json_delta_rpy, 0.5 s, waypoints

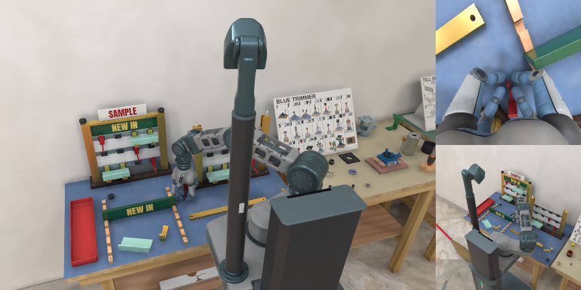R 505 195 21, 0 0 -100, 93 36 0, 26, tips 0 -22 157, 22 0 157, 0 22 157, -23 0 157. Base. Camera -700 415 1096, 80 -24 -55, -28 -96 2

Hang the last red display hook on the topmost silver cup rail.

{"arm": {"position": {"x": -0.1, "y": 0.0, "z": 0.1}, "rotation": {"roll": 0.1, "pitch": -0.1, "yaw": -0.5}, "grip": 0.04, "thumb": {"thumb_x": 0.0, "thumb_y": 10.1, "thumb_z": 0.1}, "index": {"index_x": -9.7, "index_y": 0.0, "index_z": 0.1}, "middle": {"middle_x": 0.0, "middle_y": -9.5, "middle_z": 0.0}, "ring": {"ring_x": 9.7, "ring_y": 0.0, "ring_z": 0.1}}}
